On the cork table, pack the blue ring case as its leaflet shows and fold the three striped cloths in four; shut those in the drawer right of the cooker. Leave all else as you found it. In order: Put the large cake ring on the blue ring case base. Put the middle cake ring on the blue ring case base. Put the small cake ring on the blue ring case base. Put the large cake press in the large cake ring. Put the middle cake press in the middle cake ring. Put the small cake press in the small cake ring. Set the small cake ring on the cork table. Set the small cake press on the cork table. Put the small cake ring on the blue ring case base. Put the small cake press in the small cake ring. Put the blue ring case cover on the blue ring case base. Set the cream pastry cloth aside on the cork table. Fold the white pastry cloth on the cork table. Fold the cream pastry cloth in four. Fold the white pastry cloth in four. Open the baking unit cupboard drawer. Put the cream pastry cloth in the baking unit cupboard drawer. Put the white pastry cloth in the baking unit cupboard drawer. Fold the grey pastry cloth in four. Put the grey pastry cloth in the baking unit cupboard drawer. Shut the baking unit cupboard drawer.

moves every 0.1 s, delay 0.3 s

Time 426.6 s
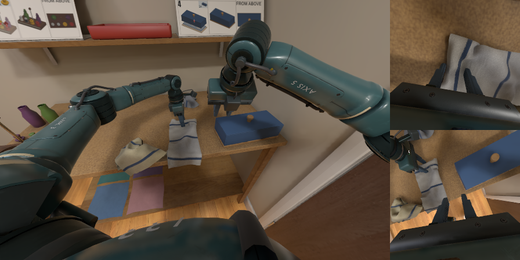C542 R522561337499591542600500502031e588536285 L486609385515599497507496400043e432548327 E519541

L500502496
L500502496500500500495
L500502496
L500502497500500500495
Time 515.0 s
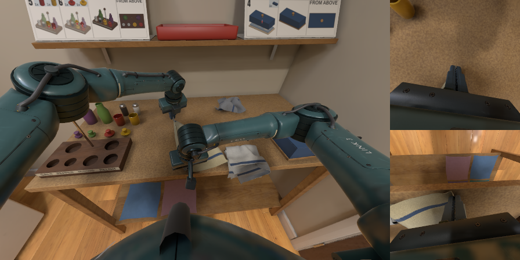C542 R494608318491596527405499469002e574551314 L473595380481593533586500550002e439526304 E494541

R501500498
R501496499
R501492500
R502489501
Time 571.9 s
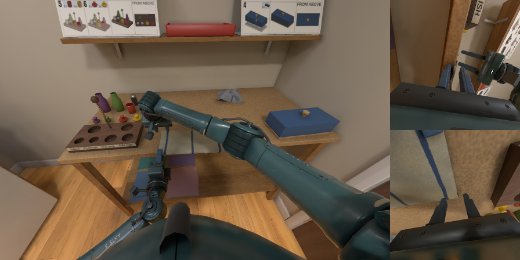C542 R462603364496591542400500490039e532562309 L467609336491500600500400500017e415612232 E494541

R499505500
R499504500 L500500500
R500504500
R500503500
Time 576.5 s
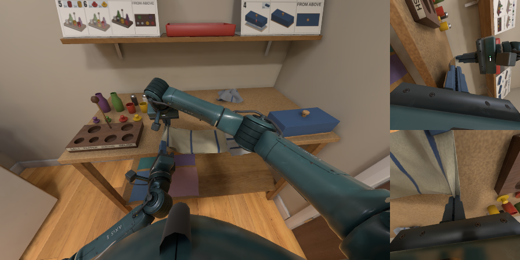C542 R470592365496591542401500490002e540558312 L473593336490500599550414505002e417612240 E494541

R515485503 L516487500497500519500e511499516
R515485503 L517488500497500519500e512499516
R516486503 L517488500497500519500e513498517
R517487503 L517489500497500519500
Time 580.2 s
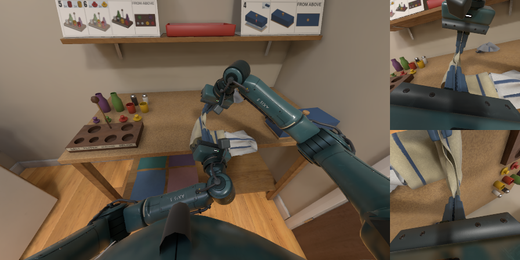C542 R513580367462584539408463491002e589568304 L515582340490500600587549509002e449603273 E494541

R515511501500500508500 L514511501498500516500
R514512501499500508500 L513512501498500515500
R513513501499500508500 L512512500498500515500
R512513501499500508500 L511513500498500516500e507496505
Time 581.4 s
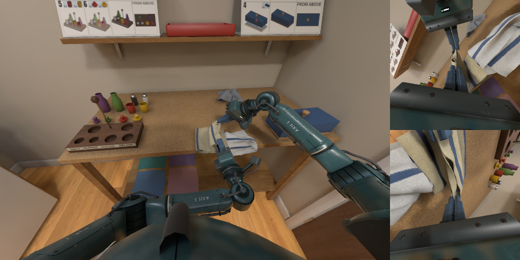C542 R529594368437568536425434493002e604580287 L529597340490500599535594504002e460598276 E494541

R502503501500500501500 L502505499
R501502500
hold
R500499501
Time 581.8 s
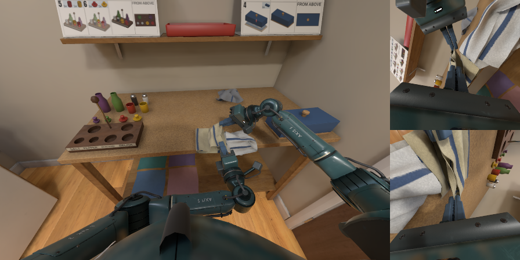C542 R531598368432564536429430493002e604581285 L530601341490500600520598502002e461598276 E494541

hold
hold
hold
R496494500501501497500 L496494499500500493500
R492488500501501493500 L493488499501500487500
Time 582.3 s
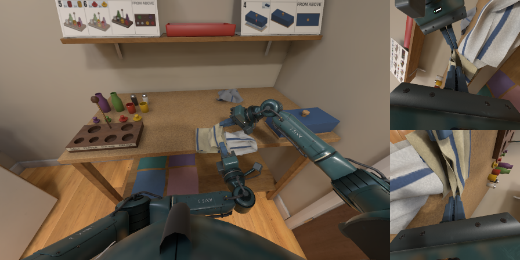C542 R531598368432564536430429493002e604581285 L531601341490500600520598502002e461598276 E494541

R490485500501500491500 L492485499502500484500
R490485501501500491500 L492486499502499484500
R491486501501500492500 L493486499502499485500
R491486500501500492500 L493485499502500485500e494500502
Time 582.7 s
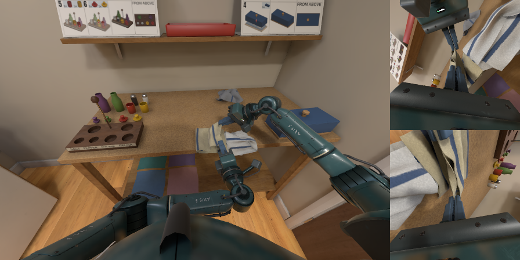C542 R529594368438569537424435493002e603579288 L528597340491500600535594503002e459599276 E494541

R491486500501500492500 L493485499502500484500
R491486500501500491500 L492485500502499484500
R490486500501500491500 L491486500502499484500
R489487500501500492500 L490487499502500485500
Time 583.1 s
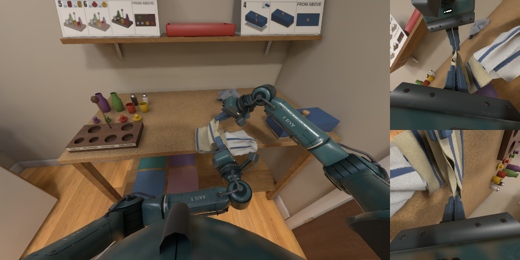C542 R525589368445575537418444492002e601576292 L526591340491500600552585505002e457599276 E494541

R487489499501500492500 L488488499503500484500
R485490499500500493500 L487490499503500484500
R484491499500500493500 L485491498502500484500
R483492499501501493500 L484492498502500484500
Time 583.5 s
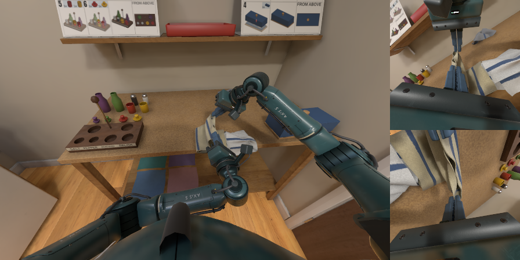C542 R521583368455580538411454491002e596571299 L522586340490500600571570507002e455600275 E494541

R482492498501500493500 L483492499502500484500e487503497
R482492498501500493500 L483492498502500484500e488503497
R483492499501500493500 L483492498502499483500e489504496
R483492499501500493500 L483493498502499483500
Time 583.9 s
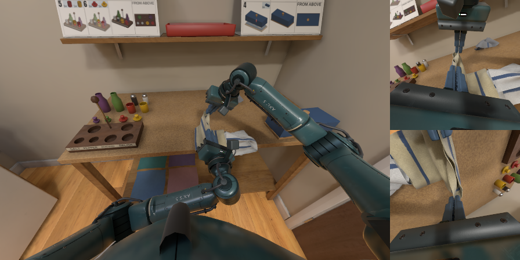C542 R514580367464584539407464491002e589567304 L516582339491500600585551508002e450603273 E494541

R482493499500500493500 L483493499503500484500
R481495498500500493500 L482495498503500484500
R479499498501500493500 L480498498502500483500
R478502498501500493500 L479501498502500483500
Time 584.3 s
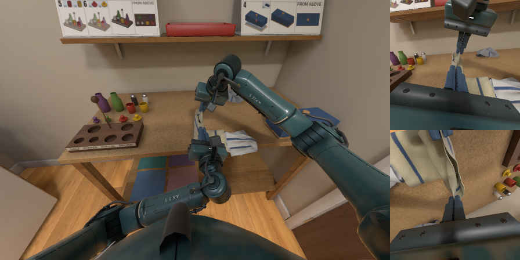C542 R505576367474588540404475490002e578561310 L507578339490500600596526509002e444605270 E494541

R477505498501500493500 L478504498502500483500
R477506498501500493500 L477505497503499483500
R476507498501500493500 L477505497503499483500e480504487
R476506498501500493500 L477506498502500483500
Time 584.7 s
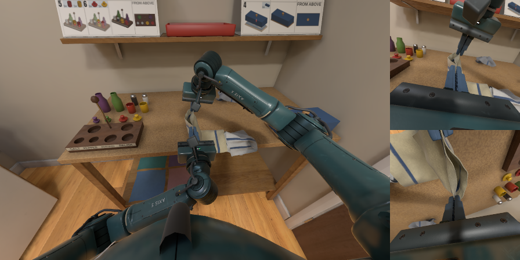C542 R497576366482589541402484490002e571558313 L500578338490500600599504510002e439607267 E494541

R478507498501500493500 L479507498502500483500
R481507498500500493500 L482508498502500484500
R486508498 L486507498502500490500
R490509499 L491508499501500498500
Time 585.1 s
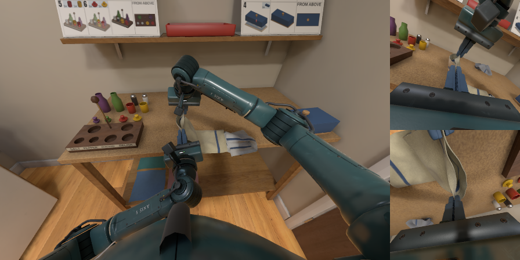C542 R487579365491590542401495490002e559556315 L490580337490500599597478510002e431609261 E494541

R496509500 L497508500500500502500
R502507500 L502506501499500503500
R508504501500500503500 L507504501498500508500
R512501501500500505500 L511502501498500514500e506497510
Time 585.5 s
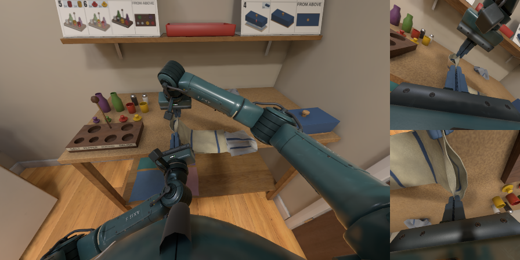C542 R482583364496591542400500490002e551555315 L485584337490500600594468509002e425610255 E494541

R515499501499500507500e520511498 L515500501498500516500e509497513
R517498501499500507500 L517499502498500516500e512497513
R519497502499500507500 L518498502498500516500
R519497502499500507500 L518498502498500516500
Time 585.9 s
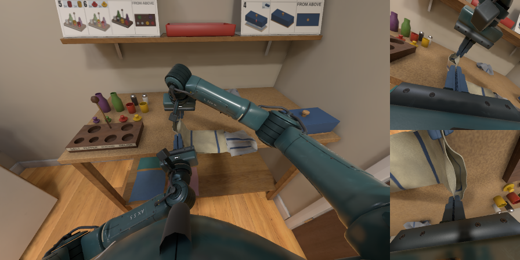C542 R486583365490590542401493490002e558558314 L489585337490500600598484510002e427609259 E494541

R519498502499500507500 L518498502497500516500
R519499502500500507500 L518499502497500517500
R519499502500500507500 L519500502498501517500
R519500501499500508500 L518502501498500517500
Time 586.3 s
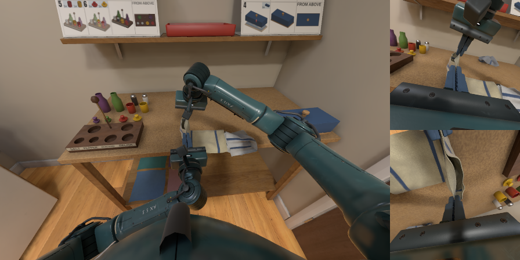C542 R493582366481589541402484490002e566561313 L496585338490500599599505510002e432609262 E494541

R519501501499500509500 L518502501498500517500e513494512
R520502501499500510500 L518502502497500518500
R520502502499500510500 L518503502497500518500
R520502501499500509500 L518504501498500517500
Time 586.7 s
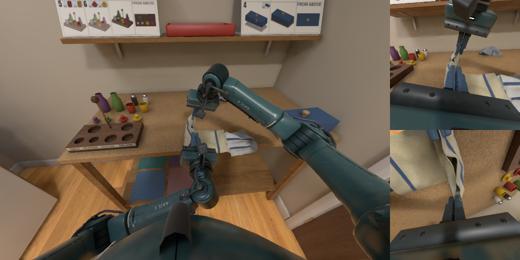C542 R501582366471587540404472491002e576564310 L504585338490500599595530510002e438607266 E494541

R519503501499500509500 L518504501498501517500
R519505501499500509500 L518505502497501517500
R520507502499500509500 L518507502497500517500
R520509502500500508500 L519509501498500517500
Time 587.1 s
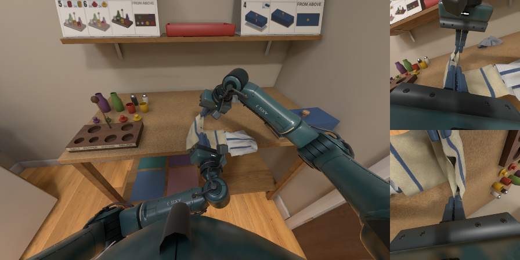C542 R510583367459583539409459491002e586569305 L511586339490500599584554509002e444605270 E494541

R520511502500500508500 L518510501498500517500e514494507
R519513502499500508500 L517512501498500517500
R518513502499500508500 L517512501498500517500
R517512501500500508500 L516512501497500517500
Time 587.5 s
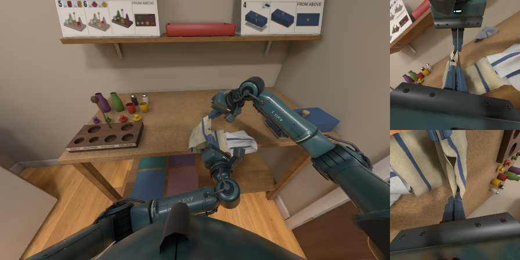C542 R519587367448576538416447492002e597574297 L520590340490500600565576507002e452602274 E494541

R515511501500500507500 L513511501497500515500
R513511501499500506500 L510511500498500513500
R510510501499500505500 L508512500498501512500
R509510501500500505500 L507511500498501513500
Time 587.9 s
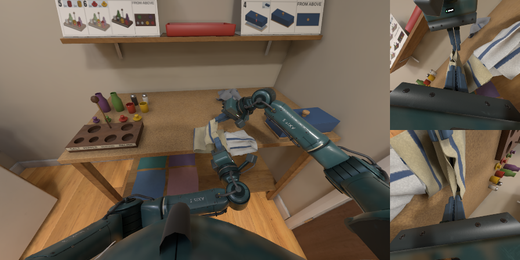C542 R526592368440571537422438492002e601577291 L526594340490500599546588505002e456600275 E494541

R508509501500500505500 L506510500498500513500
R507507501500500505500 L505509500499500511500
R505504501 L503506499499500507500
R503503501500500501500 L502503499
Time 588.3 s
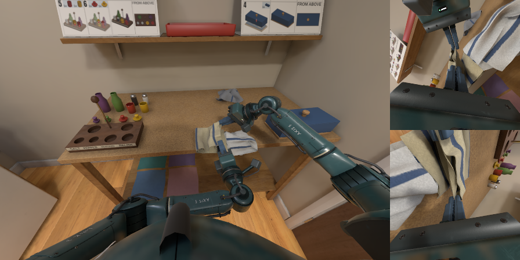C542 R530597368434566536428431493002e605580286 L530599341491500600527596502002e460599275 E494541

R502501501 L501502499
L500501499
hold
hold
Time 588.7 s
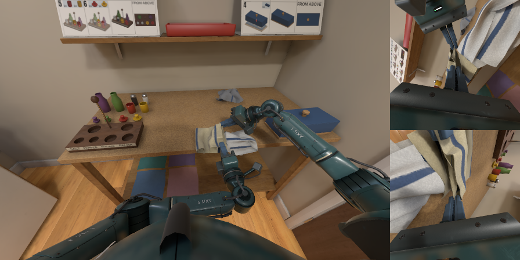C542 R532598368432564536430429493002e605581285 L531601341491500600520598502002e461599275 E494541

R502500501500501501500 L502500499500500501500
R504500501 L504500500
R505500501500500502500 L505500500500499502500
R504500501 L505500500500499502500
R504500501500500502500 L506500499499500502500
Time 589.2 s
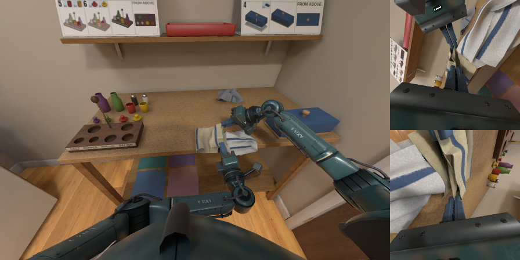C542 R532599368432563536430429493002e606581284 L531601341491500600519598502002e462599275 E494541

R504500501 L506500500499500502500
R504500500500500502500 L505500500500500502500
R503500500500500502500 L504500500500500502500
R502501500
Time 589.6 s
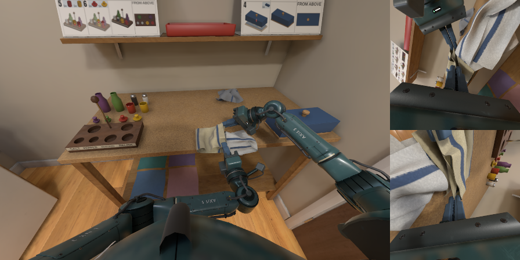C542 R534599368430562536432427493002e606581283 L533601341490500600517599501002e464598275 E494541

L502500500
hold
hold
R500500500
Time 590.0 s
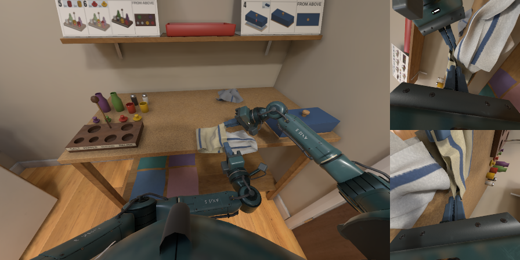C542 R535599368429560536433426493002e607581282 L535601341490500600514599501002e466598274 E494541

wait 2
R498500500500500501500 L497501499500500502500
R496500500 L494501499500500503500e494499503
R495501500500500502500 L493501499500500503500e493499504
R496501500 L494501499499500503500
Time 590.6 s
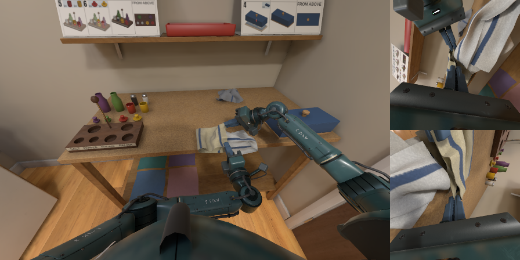C542 R535599368429560536433426493002e607581282 L535601341490500600514599501002e466598274 E494541

R496501500500500502500 L494502499499499503500
R497500500500500502510 L494500499500499503510
R498500500500501501505 L496500499500500502505
R499499500500500500504 L498500499500500501504
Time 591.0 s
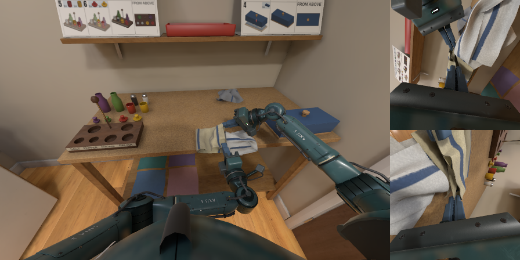C542 R533599368427559535435424493002e606582282 L532602341490500600509600501002e463598276 E494541

L499499500
R500499500500500500506 L500499500500500500509
R501498499 L500499499
R502497498 L500499497
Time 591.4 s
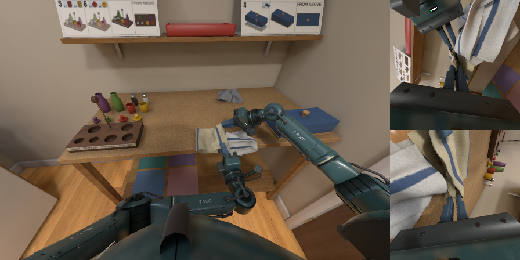C542 R533599368427558535436423493009e605583282 L531602340490500600507600501009e462598276 E494541

R505495497 L500500494
R507492496500500500504 L501501491500500500504
R509490495 L502501488
R511489495 L502501487
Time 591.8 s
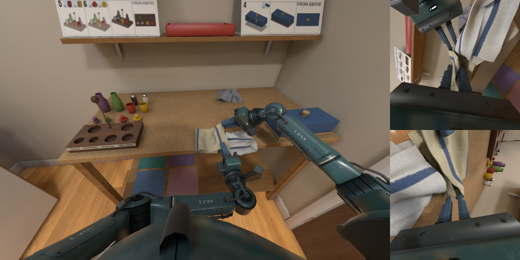C542 R533598368427558536436423493014e606582282 L531602339490500600507600501014e462598276 E494541

R512488495 L501501487
R511487495499500500503 L500502488500500500503
R511485496 L498502488
R512483496 L497503489
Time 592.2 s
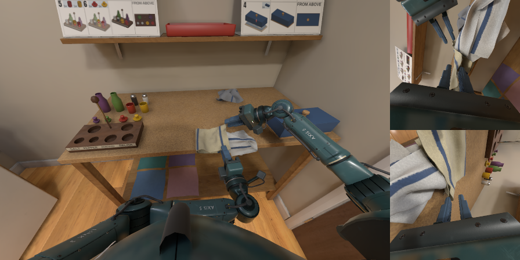C542 R537594366427558536436423493018e609580280 L532602334490500600507600501018e462600274 E494541

R512482496 L496504489
R511482497500500500504 L496504490500500500504
R511483498 L496503491
R509485498 L496503492
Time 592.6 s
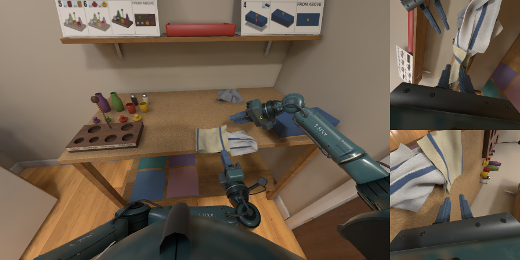C542 R543586364427558536436423494021e613576279 L530604329491500600507600501021e460602272 E494541

R506489499 L497502495
R504493499 L498501497
hold
hold
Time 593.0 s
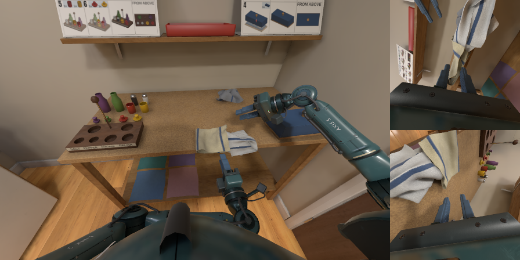C542 R547580363427558536436423494025e615574278 L529605326491500600507600500025e459603270 E494541

hold
R502505501499502495504
R504509502497504490509
R505510502496506487500
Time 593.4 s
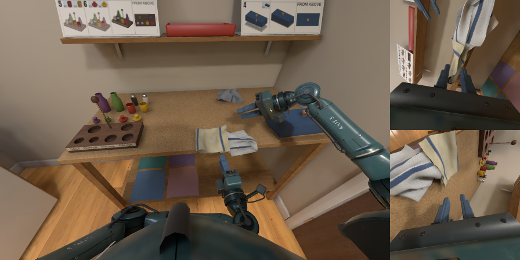C542 R548579363427558536436423494025e616573278 L529605325491500600507600500025e458603270 E494541

R505510502495506487504
R506510502495506488500
R506510502496506488505
R505510501496506487500
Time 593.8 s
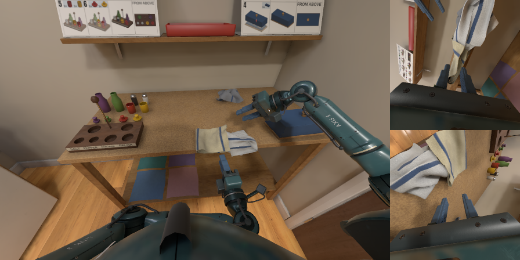C542 R549583363439570537425433502038e616571280 L529605325490500600507600500025e459603270 E494541

R505510502496506487504
R505510502495505488500
R506510501495506488505
R506509501496506487500
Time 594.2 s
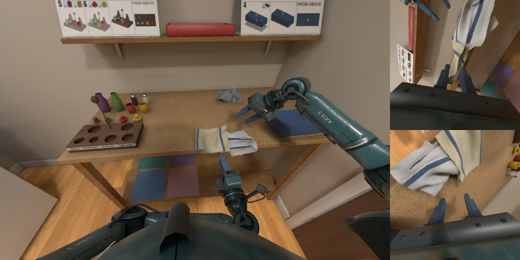C542 R552587364458583536414451514047e614568285 L529605325490500600507600500025e459603270 E494541

R505509501496506487504
R506509501495506488500
R506509501495505488505
R506508501496505487500
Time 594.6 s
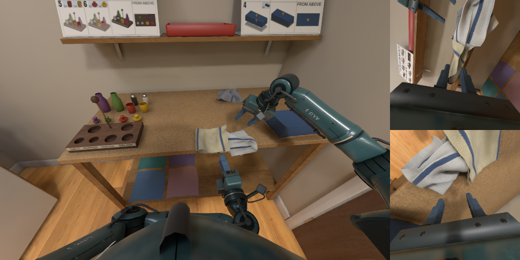C542 R554591365478592533408469524056e610566290 L529605325490500600507600500025e459603270 E494541

R505509501496506487505
R505509500496506488500
R505509500496505488500
R503510500497503492500
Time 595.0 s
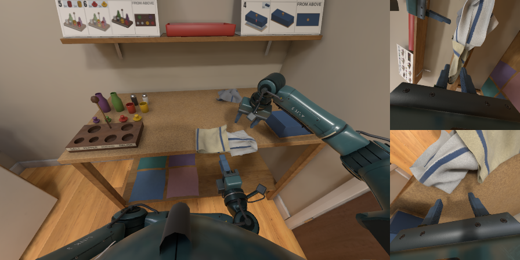C542 R557595365498596528406488533066e605565295 L529605325490500600507600500025e459603270 E494541

R502510501
R501510500
R500509500
R500506500
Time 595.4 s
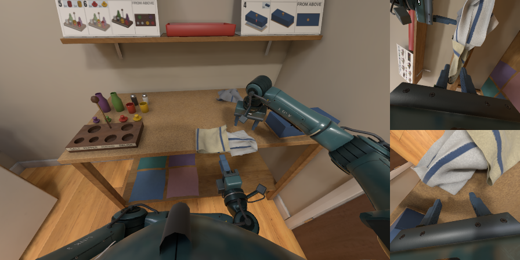C542 R558598365510597524408500538066e602565298 L529605325490500600507600500025e459603270 E494541

R500504500
hold
R500501500
hold
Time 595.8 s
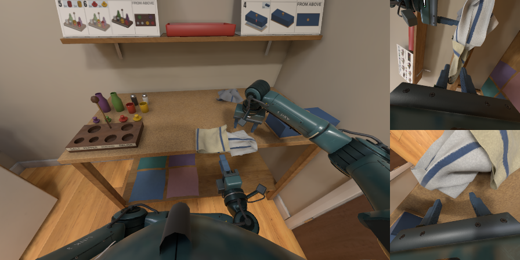C542 R558602365510597524408500538066e602566297 L529605325491500600507600500025e459603270 E494541

hold
R500504499
R499507499
R499509499
R499509499
R499508498
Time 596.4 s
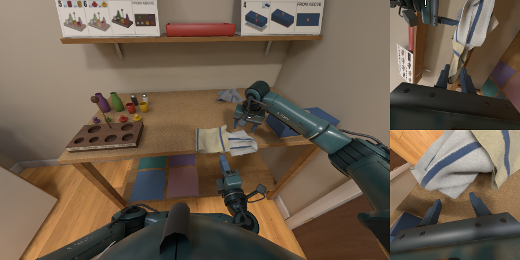C542 R558603365510597524408500538066e602567297 L529605325491500600507600500025e459603270 E494541

R500507498500500500491
R500505499
R500503500
hold
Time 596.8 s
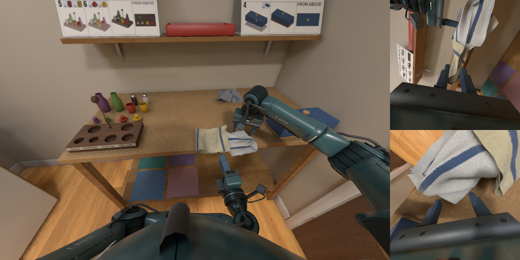C542 R558607364510597524407500538066e602568296 L529605325491500600507600500025e459603270 E494541

hold
R500500500500500500490
R500500500500500500490
hold
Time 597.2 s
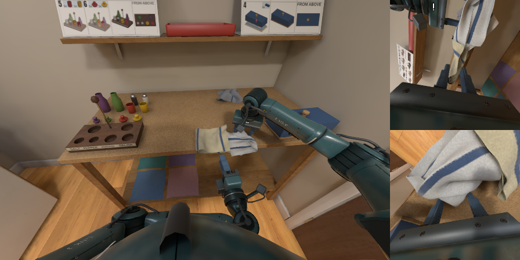C542 R558608364510597524408500538057e602568296 L529605325491500600507600500025e459603270 E494541

hold
R500500500500500500493
hold
hold
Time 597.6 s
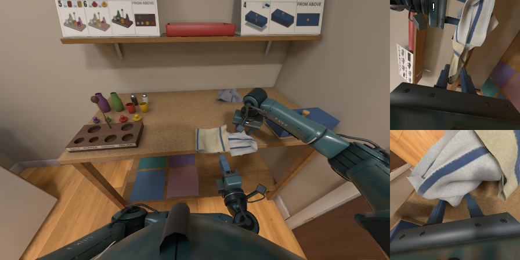C542 R558608364510597524408500538047e602568296 L529605325491500600507600500025e459603270 E494541

hold
R500500500500500500490
R500500500500500500490
hold
hold
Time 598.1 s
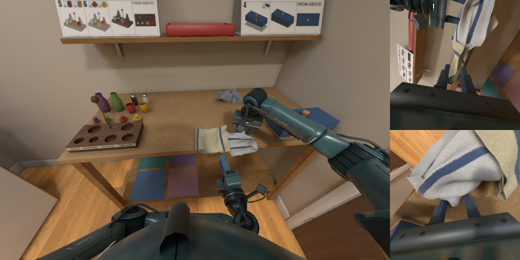C542 R558608364510597524408500538036e602568296 L529605325491500600507600500025e459603270 E494541

R500500500500500500493
hold
hold
hold
R500500500500500500490
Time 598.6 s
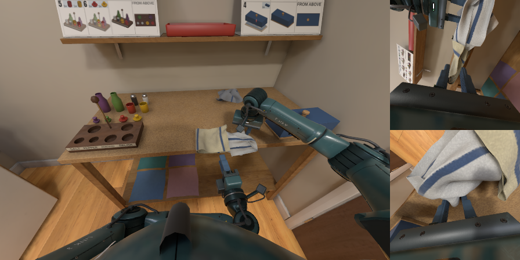C542 R558608364510597524408500538027e602568296 L529605325491500600507600500025e459603270 E494541

hold
hold
hold
R500500500500500500495
